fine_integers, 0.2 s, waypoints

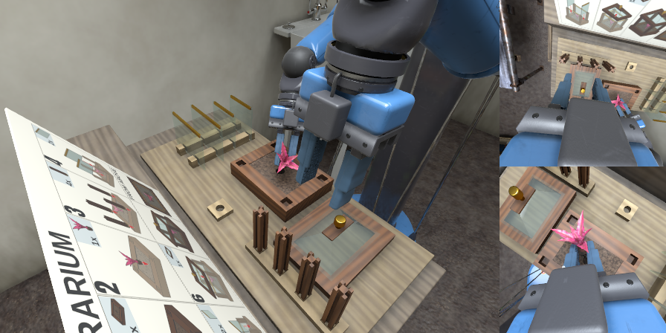R 424 -86 105, 49 34 -80, 64 -76 8, 19. L 591 125 301, 15 0 -99, -4 -100 0, 42. Base. Camera 809 249 540, -48 -57 -67, -76 65 -2
42377,-8558,10535,-26652,-10150,-9210,1919,59105,12486,30093,31304,-658,2330,4180,0,0,0

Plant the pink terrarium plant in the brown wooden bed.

42034,-9043,10521,-26005,-8935,-11115,0,59131,12481,30097,31306,-659,2330,4180,0,-14,0
